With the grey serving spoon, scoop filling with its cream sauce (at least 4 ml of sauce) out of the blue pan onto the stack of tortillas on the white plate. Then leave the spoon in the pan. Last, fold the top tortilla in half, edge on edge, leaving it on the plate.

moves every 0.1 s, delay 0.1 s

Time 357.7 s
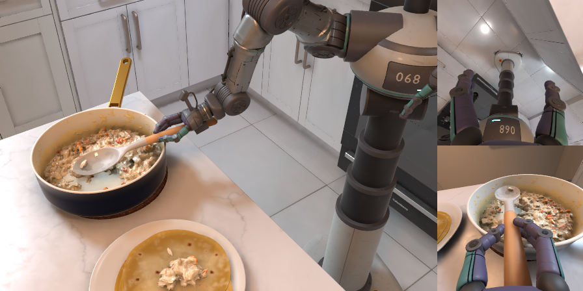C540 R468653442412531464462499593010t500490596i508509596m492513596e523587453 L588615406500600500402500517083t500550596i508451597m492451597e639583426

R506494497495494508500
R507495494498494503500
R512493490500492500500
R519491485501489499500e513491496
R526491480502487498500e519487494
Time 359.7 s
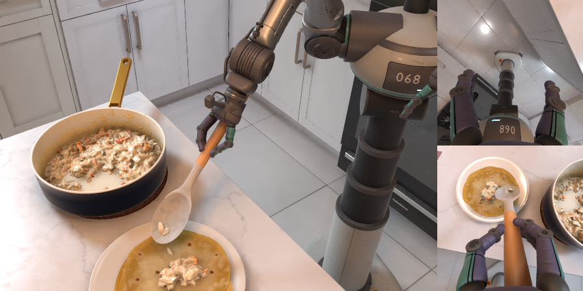C540 R494635409458581459424494565010t500490596i508509596m492513596e541569462 L588615406500600500402500517083t500550596i508451597m492451597e639583426

R487492483513500490500
R487493483513500490500
R489493485512500491500
R490493487510500492500
R493494490507500494500
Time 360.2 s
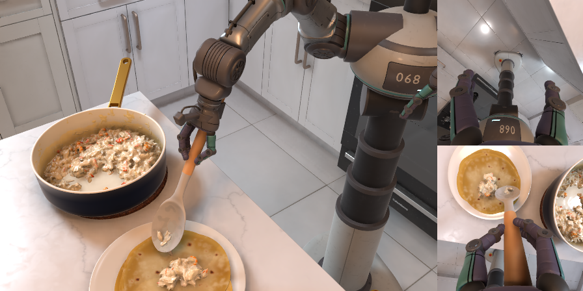C540 R488631400475595480423493563010t500490596i508509596m492513596e531580453 L588615406500600500402500517083t500550596i508451597m492451597e639583426

R496496494505500497500
R498497498502500499500
hold
R500499500
R500499500500500500500
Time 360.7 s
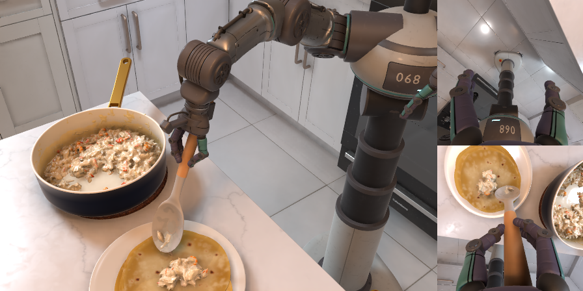C540 R485630397481597488422492562010t500490596i508509596m492513596e527590447 L588615406500600500402500517083t500550596i508451597m492451597e639583426

hold
hold
hold
hold
hold
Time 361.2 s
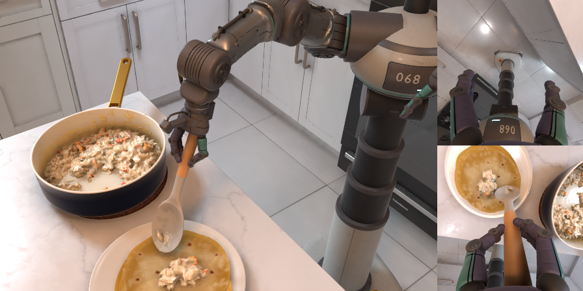C540 R485630397481597488422492562010t500490596i508509596m492513596e527590447 L588615406500600500402500517083t500550596i508451597m492451597e639583426

hold
hold
hold
hold
hold
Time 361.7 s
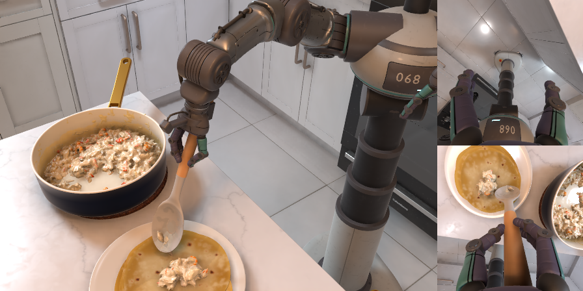C540 R485630397481597488422492562010t500490596i508509596m492513596e527590447 L588615406500600500402500517083t500550596i508451597m492451597e639583426

hold
hold
hold
hold
hold
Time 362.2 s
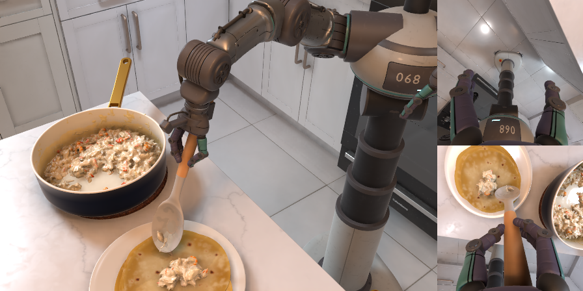C540 R485630397481597488422492562010t500490596i508509596m492513596e527590447 L588615406500600500402500517083t500550596i508451597m492451597e639583426

hold
hold
hold
hold
hold
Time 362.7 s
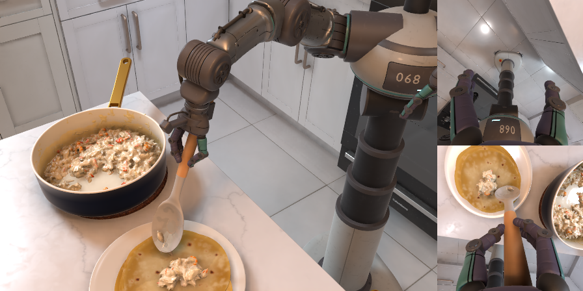C540 R485630397481597488422492562010t500490596i508509596m492513596e527590447 L588615406500600500402500517083t500550596i508451597m492451597e639583426

hold
hold
hold
hold
hold
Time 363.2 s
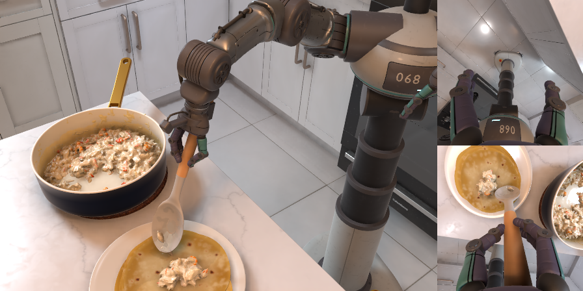C540 R485630397481597488422492562010t500490596i508509596m492513596e527590447 L588615406500600500402500517083t500550596i508451597m492451597e639583426

hold
hold
hold
hold
hold
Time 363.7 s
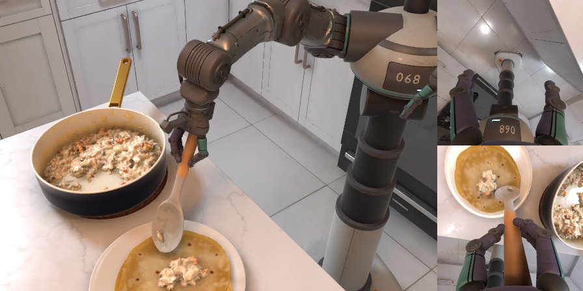C540 R485630397481597488422492562010t500490596i508509596m492513596e527590447 L588615406500600500402500517083t500550596i508451597m492451597e639583426

hold
hold
hold
hold
hold
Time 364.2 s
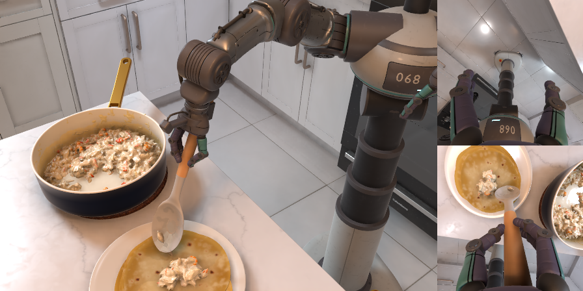C540 R485630397481597488422492562010t500490596i508509596m492513596e527590447 L588615406500600500402500517083t500550596i508451597m492451597e639583426

hold
hold
hold
hold
hold
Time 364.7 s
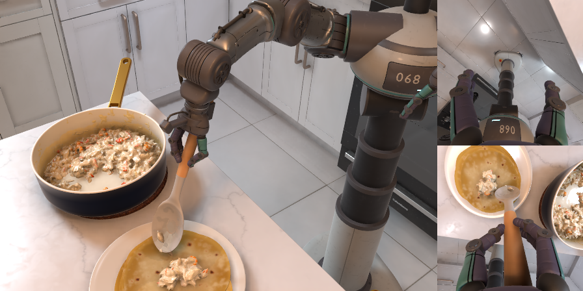C540 R485630397481597488422492562010t500490596i508509596m492513596e527590447 L588615406500600500402500517083t500550596i508451597m492451597e639583426

hold
hold
hold
hold
hold
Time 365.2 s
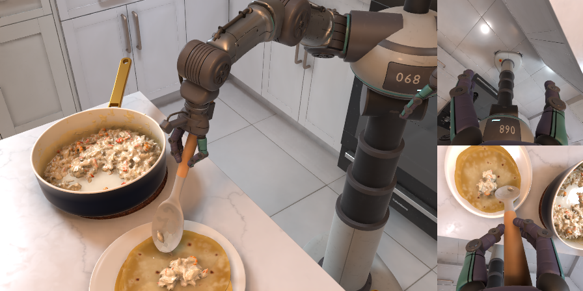C540 R485630397481597488422492562010t500490596i508509596m492513596e527590447 L588615406500600500402500517083t500550596i508451597m492451597e639583426

hold
hold
hold
hold
hold
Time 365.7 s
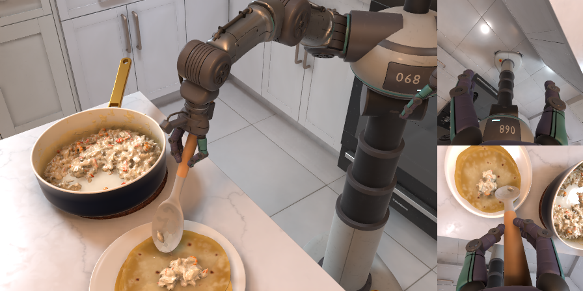C540 R485630397481597488422492562010t500490596i508509596m492513596e527590447 L588615406500600500402500517083t500550596i508451597m492451597e639583426

hold
hold
hold
hold
hold
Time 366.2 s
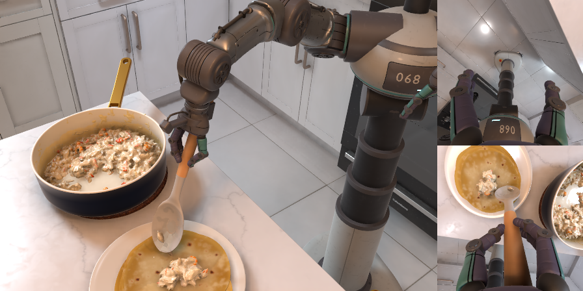C540 R485630397481597488422492562010t500490596i508509596m492513596e527590447 L588615406500600500402500517083t500550596i508451597m492451597e639583426

hold
hold
hold
hold
hold
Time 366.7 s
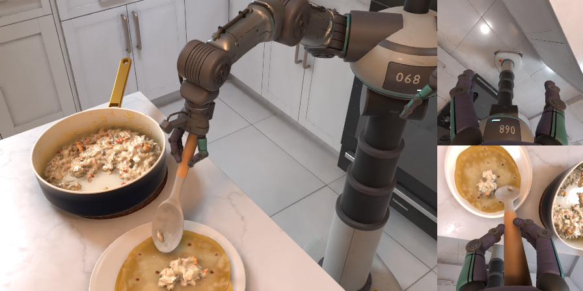C540 R485630397481597488422492562010t500490596i508509596m492513596e527590447 L588615406500600500402500517083t500550596i508451597m492451597e639583426

hold
Rt500525483
hold
hold
hold
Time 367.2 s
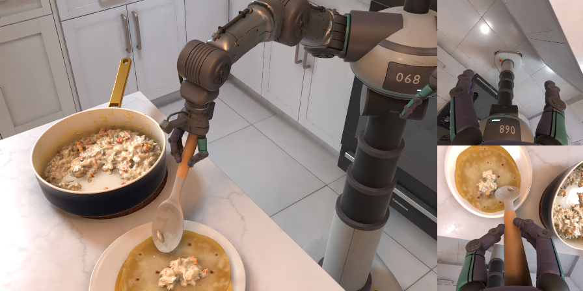C540 R485630397481597488422492562010t500490595i508509596m492513596e527590447 L588615406500600500402500517083t500550596i508451597m492451597e639583426

hold
hold
hold
hold
hold
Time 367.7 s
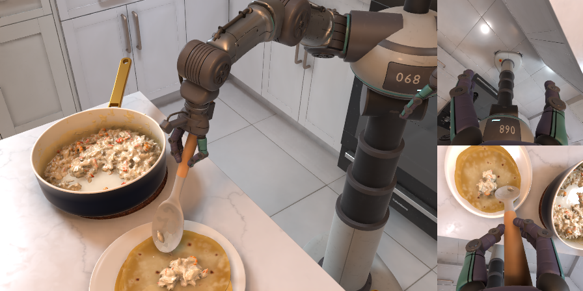C540 R485630397481597488422492562010t500490595i508509596m492513596e527590447 L588615406500600500402500517083t500550596i508451597m492451597e639583426

hold
hold
hold
hold
hold
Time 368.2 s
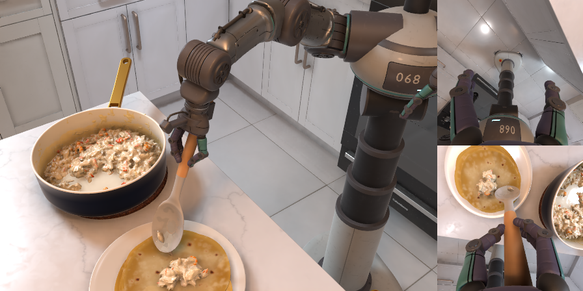C540 R485630397481597488422492562010t500490595i508509596m492513596e527590447 L588615406500600500402500517083t500550596i508451597m492451597e639583426

hold
hold
hold
hold
hold
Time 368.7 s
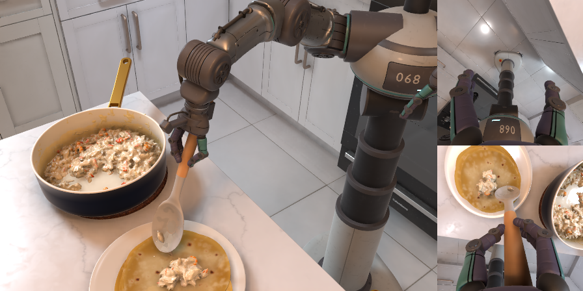C540 R485630397481597488422492562010t500490595i508509596m492513596e527590447 L588615406500600500402500517083t500550596i508451597m492451597e639583426

hold
hold
hold
hold
hold
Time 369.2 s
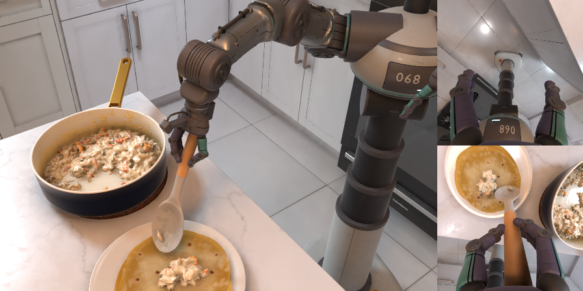C540 R485630397481597488422492562010t500490595i508509596m492513596e527590447 L588615406500600500402500517083t500550596i508451597m492451597e639583426

hold
hold
hold
hold
hold
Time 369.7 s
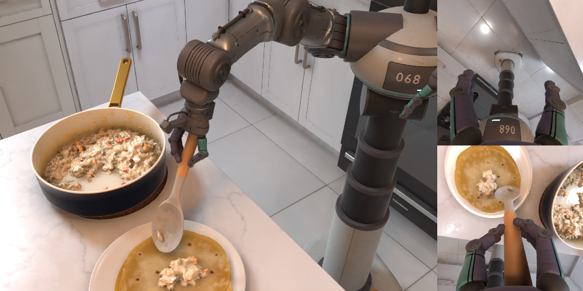C540 R485630397481597488422492562010t500490595i508509596m492513596e527590447 L588615406500600500402500517083t500550596i508451597m492451597e639583426

hold
hold
hold
hold
hold
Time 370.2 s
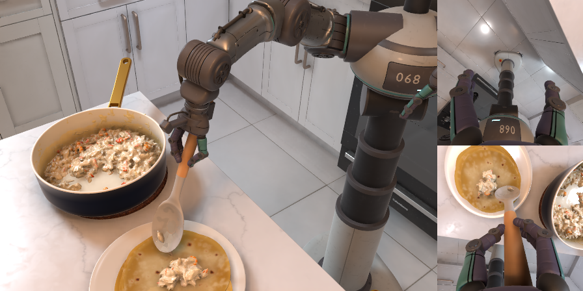C540 R485630397481597488422492562010t500490595i508509596m492513596e527590447 L588615406500600500402500517083t500550596i508451597m492451597e639583426

hold
hold
hold
hold
hold
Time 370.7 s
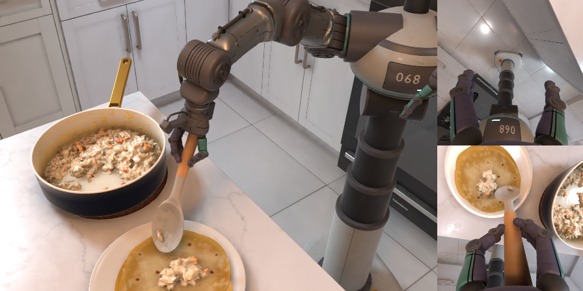C540 R485630397481597488422492562010t500490595i508509596m492513596e527590447 L588615406500600500402500517083t500550596i508451597m492451597e639583426

hold
hold
hold
hold
hold
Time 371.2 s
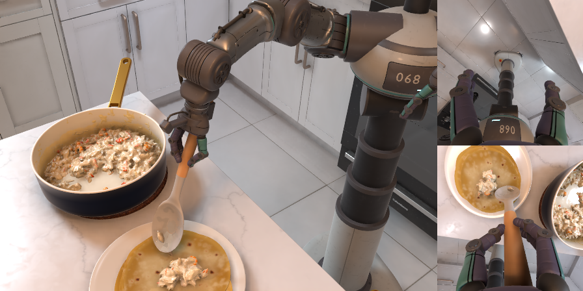C540 R485630397481597488422492562010t500490595i508509596m492513596e527590447 L588615406500600500402500517083t500550596i508451597m492451597e639583426

hold
hold
hold
hold
hold
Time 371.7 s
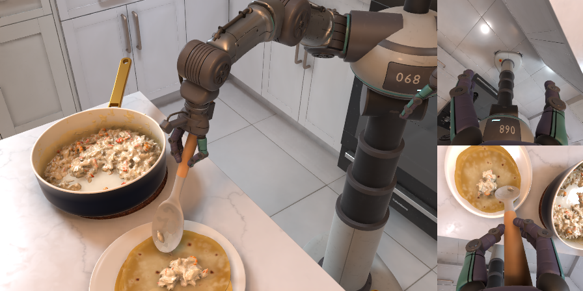C540 R485630397481597488422492562010t500490595i508509596m492513596e527590447 L588615406500600500402500517083t500550596i508451597m492451597e639583426

hold
hold
hold
hold
hold
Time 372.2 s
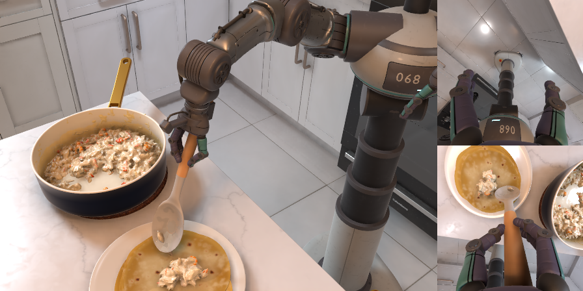C540 R485630397481597488422492562010t500490595i508509596m492513596e527590447 L588615406500600500402500517083t500550596i508451597m492451597e639583426

hold
hold
R501498503498501501500
R503497506496501503500
R506494511493502506500
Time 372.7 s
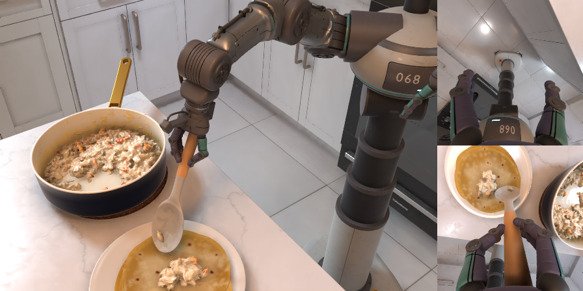C540 R485630398480597487423492563010t500490595i508509596m492513596e527589448 L588615406500600500402500517083t500550596i508451597m492451597e639583426

R507491516489503508500
R507490521488504509500
R505491523488506510500
R500491524490509509500
R495491525492512508500
